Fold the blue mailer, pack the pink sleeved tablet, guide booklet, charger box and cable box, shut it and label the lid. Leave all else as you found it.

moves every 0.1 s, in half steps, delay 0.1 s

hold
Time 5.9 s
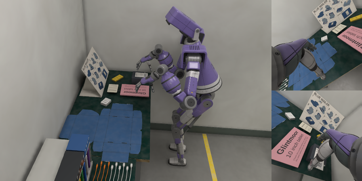C535 R528776715500600500401500515096t515488623i521606624m504606625r487607622e602782715 L527765622500600500599500485096t515512623i521394624m504394625r487393622e598762583

Re497502510
Re495504525
hold
hold
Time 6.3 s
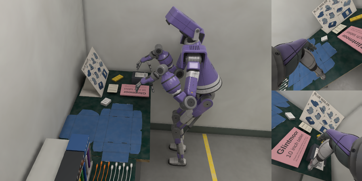C535 R528776715500600500401500515096t515488623i521606624m504606625r487607622e602782717 L527765622500600500599500485096t515512623i521394624m504394625r487393622e598762583

hold
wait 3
B500501500
B499504500
B498508501
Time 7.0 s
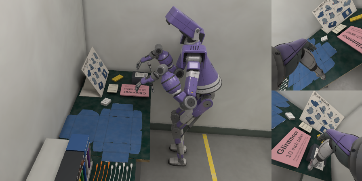C535 R528776715500600500401500515096t515488623i521606624m504606625r487607622e601782718 L527765622500600500599500485096t515512623i521394624m504394625r487393622e598762583

B498511501
B497514502
B497516502
B496519502
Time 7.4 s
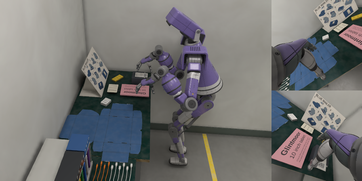C535 R528776710500600500401500514096t515488623i521606624m504606625r487607622e602782714 L527765616500600500599500485096t515512623i521394624m504394625r487393622e599762579

B496521502
B495525502
B495527503
B494530503
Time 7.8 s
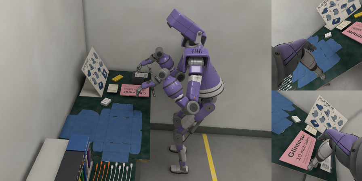C535 R529776700500600500401500514096t515488623i521606624m504606625r487607622e602782704 L528765606500600500599500486096t515512623i521394624m504394625r487393622e600762570

B494531504
B493533504
B493535504
B492537503
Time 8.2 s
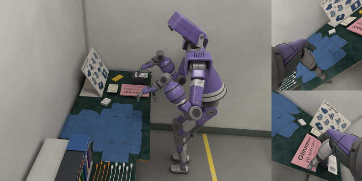C535 R529776687500600500401500513096t515488623i521606624m504606625r487607622e602782691 L529765593500600500599500487096t515512623i521394624m504394625r487393622e602762556

B492538504
B492539504
B492540504
B492540504
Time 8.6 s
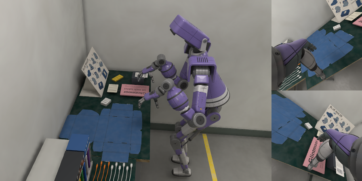C535 R530776667500600500401500512096t515488623i521606624m504606625r487607622e603782674 L532765573500600500599500488096t515512623i521394624m504394625r487393622e604762539

B492541505
B492541505
B492542504
B492540504
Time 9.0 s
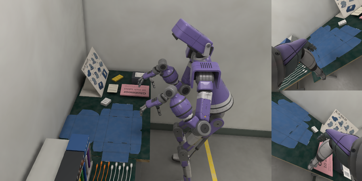C535 R531776651500600500401500511096t515488623i521606624m504606625r487607622e604782656 L534765557500600500599500489096t515512623i521394624m504394625r487393622e607762522

B491540504
B492539504
B492538504
B493536504
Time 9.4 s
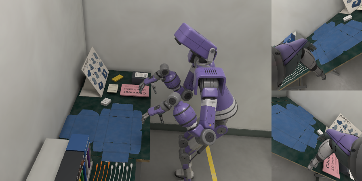C535 R533776630500600500400500509096t515488623i521606624m504606625r487607622e605782639 L537765536500600500600500491096t515512623i521394624m504394625r487393622e610762504

B493535504
B493534504
B493533503
B494530503
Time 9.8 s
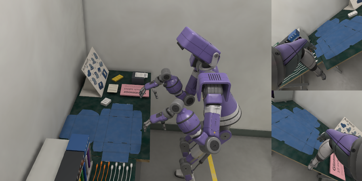C535 R534776614500600500400500508096t515488623i521606624m504606625r487607622e607782623 L539765520500600500600500492096t515512623i521394624m504394625r487393622e613762489

B495528503
B495525503
B495522502
B496520502
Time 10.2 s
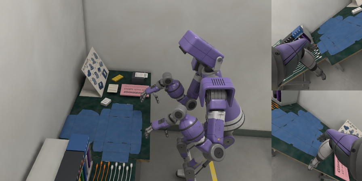C535 R535776601500600500400500507096t515488623i521606624m504606625r487607622e608782611 L541765508500600500600500493096t515512623i521394624m504394625r487393622e615762476

B497518502
B497515502
B497511501
B498508501
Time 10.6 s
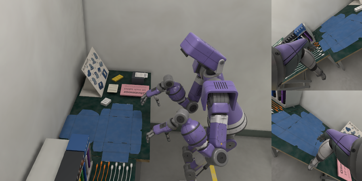C535 R536776593500600500400500507096t515488623i521606624m504606625r487607622e609782603 L542765500500600500600500493096t515512623i521394624m504394625r487393622e617762468

B499505501
hold
hold
hold
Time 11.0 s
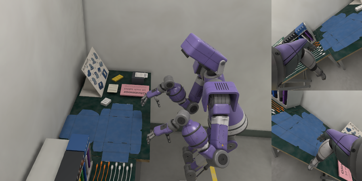C535 R536776591500600500400500507096t515488623i521606624m504606625r487607622e609782601 L542765498500600500600500493096t515512623i521394624m504394625r487393622e617762466

hold
hold
L500502500
R500512500e501510494 L500512500e504502493
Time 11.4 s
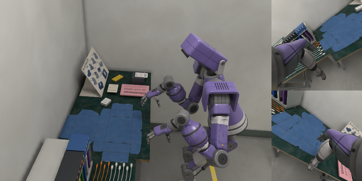C535 R536776592500600500400500507096t515488623i521606624m504606625r487607622e609782601 L542765498500600500600500493096t515512623i521394624m504394625r487393622e617762466

R502532500500500498500e503526488 L502530500500500498500e506508483
R502548500e503544484 L502546498e507520479
R500552500e504550482 L500552498e508526481
R500552500500500500500e505550485 L500556500500500498500e509520477
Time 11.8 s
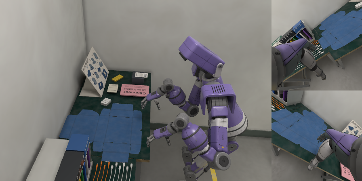C535 R537783592501600500400501507096t515488623i521606624m504606625r487607622e610787599 L543772498501600500600499494096t515512623i521394624m504394625r487393622e619764463

R500546500e503546486 L500560500499500496500e508522481
R500538500e499542485 L502558500499500494500e504532491
R498532500500500502500e496538483 L502554500e500538498
R498522500e488536479 L502540500501500496500e495536497
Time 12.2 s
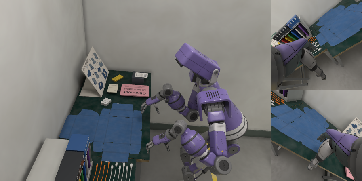C535 R537792592501600500400501506096t515488623i521606624m504606625r487607622e611797596 L543783498504600500600496494096t515512623i521394624m504394625r487393622e620770460

Re489518483 Le493520496
hold
hold
R500502500
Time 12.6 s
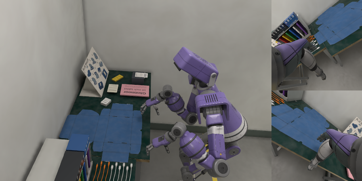C535 R536794592500600500400500506096t515488623i521606624m504606625r487607622e609801592 L543788498506600500600494494096t515512623i521394624m504394625r487393622e619774459

hold
L500502498 E497500
E478501
E448502
E416503
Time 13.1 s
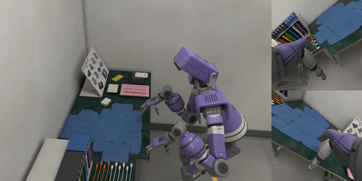C535 R536794592500600500400500506096t515488623i521606624m504606625r487607622e609801592 L543788498506600500600494493096t515512623i521394624m504394625r487393622e620774459

E398503
E401503
E425502
hold
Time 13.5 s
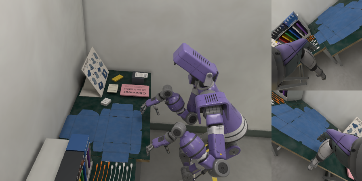C535 R536795592500600500400500506096t515488623i521606624m504606625r487607622e609801592 L543788498506600500600494493096t515512623i521394624m504394625r487393622e620774459

hold
hold
hold
hold
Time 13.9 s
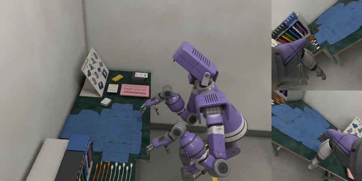C535 R536795592500600500400500506096t515488623i521606624m504606625r487607622e609801592 L543788498506600500600494494096t515512623i521394624m504394625r487393622e620774459

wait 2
R492502507t500505501i500495501m500494500r500495500 L473506494t500495501i500505501m500506500r500506500
R478506516t500511501i500489501m500489500r500489500e480504523 L446514491t500489501i500511501m500511500r500511500
R456512527t500511501i500488501m500488500r500488500e460508551 L441516507t500489501i500512501m500512500r500512500
R438516540499500498500t500513500i500488500m500488500r500488500e445506576 L446518529499500498500t500487500i500512500m500512500r500512500
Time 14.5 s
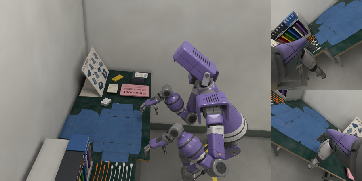C535 R535795593500600500400500506096t515491624i521602625m504603625r488603622e607802594 L540789497506600500600494494096t515509624i521398625m504397625r488397622e616773459

R419520555t500512500i500489500m500488500r500488500e432500599 L427524535t500488500i500511500m500512500r500512500e422504514
R405524564499498496500t500512500i500489500m500488500r500488500e429490621 L400532530t500488500i500511500m500512500r500512500e408520533
R400528567t500513500i500489500m500488500r500488500e431478627 L385536528500498500500t500488500i500511500m500512500r500512500
R400526567499500498500t500504500i500498500m500499500r500495500e437464625 L383534529t500496500i500502500m500501500r500505500
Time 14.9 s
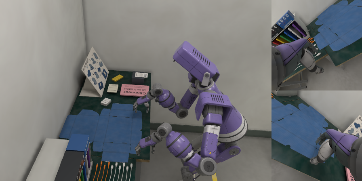C535 R521799602502600500400502506064t515507624i521586626m504587625r488587622e594801614 L526794502508600499600492494064t515493624i521414626m504413625r488413622e600774461

R402526567499500498500t501518498i500491499m500496499r500495500e440452617 L383534529500500500500t501482498i500509499m500504499r500505500
R401524569499500496500t500501500i500496500m500496500r500496500e445446593 L382534527500500500500t500499500i500504500m500504500r500503500
R399526570t500501500m500495500e446446554 L381536528t500499500m500505500r500503500
R400526567497500499500t500504500i500496500m500499500 L383536529500500500500t500496500i500504500m500501500
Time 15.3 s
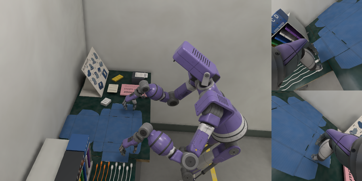C535 R498805618506600501400506506039t516523624i521575625m504578625r488577622e580792637 L498802508510600499599490494039t516478624i521425625m504422625r488423622e580778475

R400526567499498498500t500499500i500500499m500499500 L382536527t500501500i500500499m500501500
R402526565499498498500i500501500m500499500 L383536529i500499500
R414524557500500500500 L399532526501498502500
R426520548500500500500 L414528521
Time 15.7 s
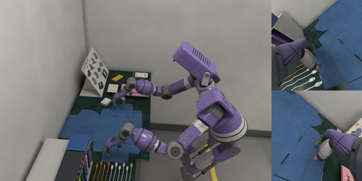C535 R480809630509600500401509505038t515522624i521573625m504576625r488575622e568780640 L477809513511599499599489494038t515479624i521427625m504424625r488424622e562774491

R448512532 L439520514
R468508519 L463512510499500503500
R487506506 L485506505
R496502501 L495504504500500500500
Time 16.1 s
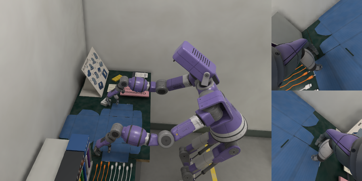C535 R466813640510599499401510505042t515519624i521575625m504575625r488575622e559768639 L460814517511599499599489495042t515482624i521425625m504424625r488424622e552766503

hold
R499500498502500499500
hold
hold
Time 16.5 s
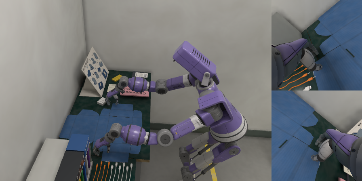C535 R465813640510600499401510505042t515519624i521575625m504575625r488575622e558767638 L459814517511599499599489495042t515482624i521425625m504424625r488424622e551766504

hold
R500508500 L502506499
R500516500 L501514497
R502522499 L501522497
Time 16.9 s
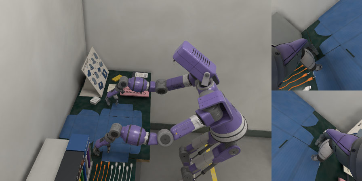C535 R465814640510599500401510505042t515519624i521575625m504575625r488575622e558767638 L459814517511599499599489495042t515482624i521425625m504424625r488424622e552766504

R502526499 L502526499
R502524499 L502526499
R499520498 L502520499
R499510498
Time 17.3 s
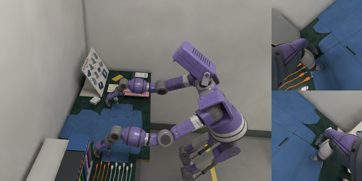C535 R465819640510599500401510505042t515519624i521575625m504575625r488575622e559768638 L459819517511599499599489495042t515482624i521425625m504424625r488424622e552767505

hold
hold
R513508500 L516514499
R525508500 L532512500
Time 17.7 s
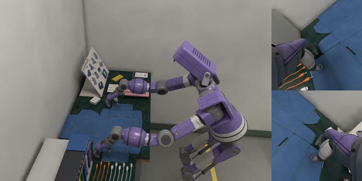C535 R465819640509600500401509505041t515519624i521574625m504575625r488575622e559768637 L459819517509600500599491495041t515482624i521426625m504425625r488424622e552768504

R544508500 L552512499
R557508500 L565512499
R563508500 L571512497i500504500m500502500
R565506499i500497500 L573512498
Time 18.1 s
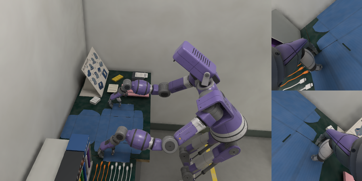C535 R473819639509600500400509505043t515519624i521577626m504576625r488575622e566777641 L468819517508600500600492495044t515482624i521422626m504423625r488424622e560775497

R565506499m500499500 L571512499i500505500m500502500
R566506501 L573510498
R563506500m500499500 L571510499500502494500
R563506500 L571510499i501504499e548514461
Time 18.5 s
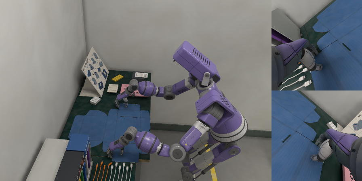C535 R485819639509600500400509505042t515519624i521576626m504576625r488575622e577787645 L482819517508600499600492495042t515482624i521424626m504425625r488424622e571782489

R563506500499502496500i500497499 L571508499
R566504501 L573508498m500501501
R565504499m500499501 L571506499
R565504499 L570506500
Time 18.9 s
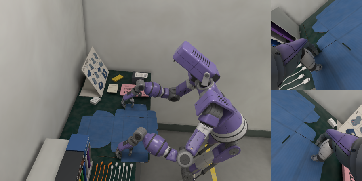C535 R498819639509600500401509506041t515519624i521574625m504575625r488575622e588793648 L496819517509600499599491494041t515482624i522426625m504426625r488424622e581784482

R565504499 L557506500i499502500
R561504500i500501500 L542504499
R551504500i500502501m500498500 L522496501i499501501
R536504500 L507484502499502498500i500500501
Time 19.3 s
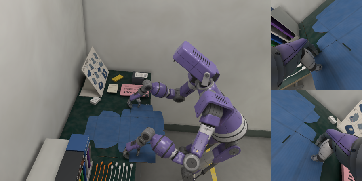C535 R511819639509600500401509506041t515519624i521574625m504576626r488575622e598796651 L507819517509600499599491494041t515482624i521427625m504425626r488424622e589785477

R515494501 L506470511500508500500m500499500
R496480501 L516464522500518500500i500498500
R480460503497504497500 L542476543503534501500
R469448502492512496500m500501500 L567492562503548501500
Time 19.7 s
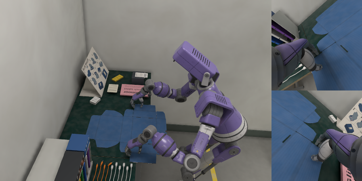C535 R515817639510600500401510506041t515519624i521575626m504574626r488575622e601797652 L509814519510600499599490488041t515482624i521426626m504425626r488424622e588784475

R461462505480526490500 L581502570503554503500
R458480506470540485500 L583504571503556503500
R458494506465548482500 L586504572505558503500
R460496505465550482500 L583502571504556501500
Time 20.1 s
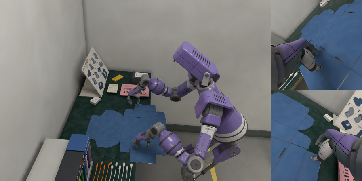C535 R508809640514598487403516518041t515519624i521575626m504575626r488575622e589793649 L523813531507600497590493457042t515482624i521425626m504424626r488424622e594783472

R460498505463550483500 L584502573505556503500
R458498506463550483500 L584502573503558503500
R460500505465548484500 L583502569503556503500
R461498505465550482500 L581502570505556503500
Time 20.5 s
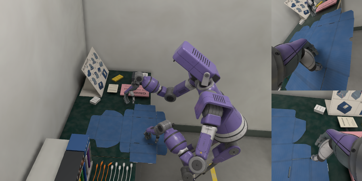C535 R500808640516588456418537543042t515519624i521575626m504575626r488575622e578788643 L540813546504600498566496425042t515482624i521425626m504424626r488424622e596784471

R463500504465550482500e469472496 L572504564504550501500
R463500504465550482500e475472506 L563502555503544501500
R464500506465550484500e476474504 L545500540503532501500
R463498504465548484500e479476507 L529500524502518499500
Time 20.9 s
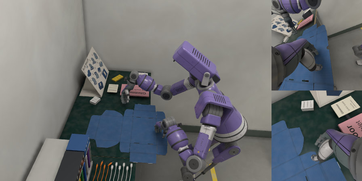C535 R490807639504568427447563556042t515519624i521575626m504575626r488575622e571782642 L558814562500600499528499404042t515482624i521425626m504424626r488424622e595787475

R462498500463550483500e480476505 L514500510502508499500
R465500501465550482500e481480500
R464500500463550483500e486480503 L500500500
R466500499465548484500e488484502
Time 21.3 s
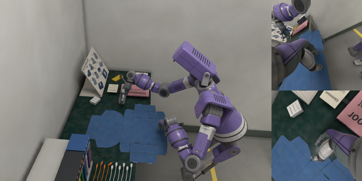C535 R481806639482547414476583550042t515519624i521575626m504575626r488575622e566777642 L562814565500600500520500402042t515482624i521425626m504424626r488424622e594788477

R466498501465550482500
R466498499465550482500
R470500498468544486500
R476500498475534487500
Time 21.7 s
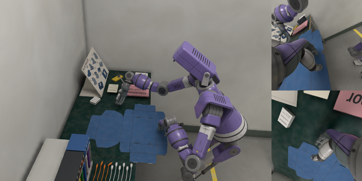C535 R473805639455528415502595530042t515519624i521575626m504575626r488575622e563773642 L562814565500600500520500402042t515482624i521425626m504424626r488424622e594788477

R485500499485520492500
hold
R500500500500502500500
hold
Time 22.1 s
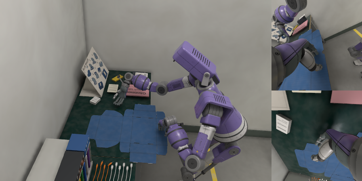C535 R469805639443521420512598517042t515519624i521575626m504575626r488575622e562772640 L562814565500600500520500402042t515482624i521425626m504424626r488424622e594788477

hold
R500500500 L489494493
L478486484
L461472467
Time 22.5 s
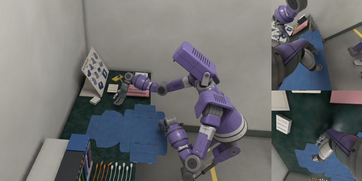C535 R469805639443521420512598517042t515519624i521575626m504575626r488575622e562773640 L561813564500600500520500402042t515482624i521425626m504424626r488424622e594787477

L445460451500498500500
L427466440503488503500
L407482432506474506500
L398498429509464508500
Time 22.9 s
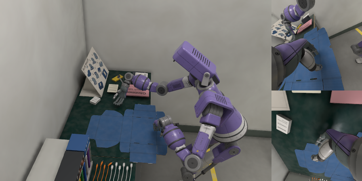C535 R469805639443521420512598517042t515519624i521575626m504575626r488575622e562773640 L550807555499600501524501403042t515482624i521425626m504424626r488424622e591780471

L393506426510460509500
L393510426510458511500
L393510426510458511500
L393510428510458511500
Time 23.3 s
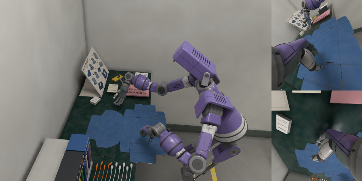C535 R469805639443521420512598517042t515519624i521575626m504575626r488575622e562773640 L527807540492599507549510413042t515482624i521425626m504424626r488424622e594776466

L392510429510456511500
L392512429510456511500
L391510427510456511500
L392510429510456511500
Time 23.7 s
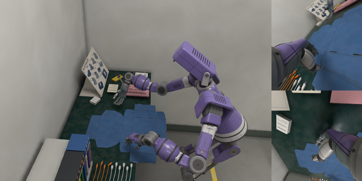C535 R469805639443521420512598517042t515519624i521575626m504575626r488575622e562773640 L505809525482598511571520433042t515482624i521425626m504424626r488424622e593778467

L392510431510458511500
L406512441508462510500
L417510448507466508500
L442506465504476507500
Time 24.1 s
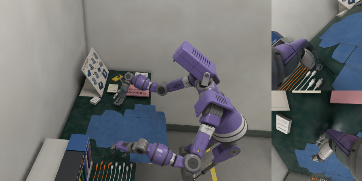C535 R469805639443521421512598517042t515519624i521575626m504575626r488575622e562773640 L485810512473596512585529456042t515482624i521425626m504424626r488424622e586781474

L463504479502486506500
L482502491
L495502497501498502500
L501502502500498500500
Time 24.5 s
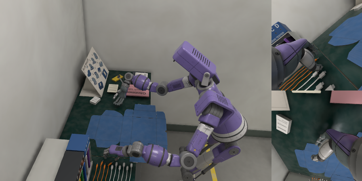C535 R469805639443521420512598517042t515519624i521575626m504575626r488575622e562773640 L473811505468594511589534470042t515482624i521425626m504424626r488424622e582782478

hold
hold
L501508502
L501518502
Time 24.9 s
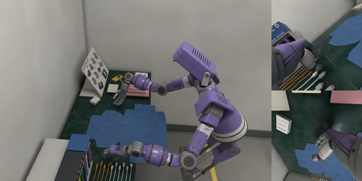C535 R469805639443521420512598517042t515519624i521575626m504575626r488575622e562773640 L473812505468594510589534471042t515482624i521425626m504424626r488424622e582782478

L503526501
L500524500
L494516500
L485508499
